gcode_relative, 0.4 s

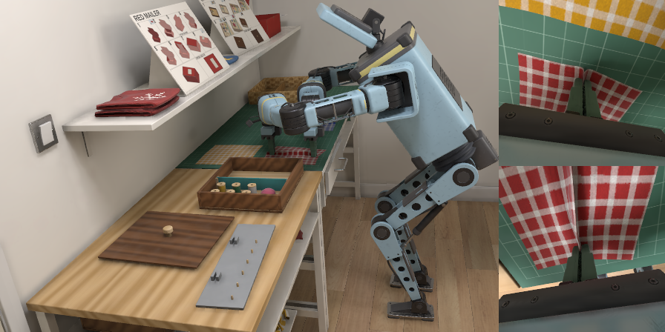R 379 147 13, 0 1 -100, 0 -100 -1, 2. L 559 129 13, 0 0 -100, 0 -100 0, 2. Base. Camera -51 2012 749, 33 -87 -37, -94 -31 -11

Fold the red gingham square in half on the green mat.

T1 G91 G1 X0.4 Y-0.5 Z18.2 A-0.2 B-0.1 C0.0 S0.0
T2 G91 G1 X-0.4 Y0.5 Z20.8 A0.0 B0.0 C0.0 S2.1
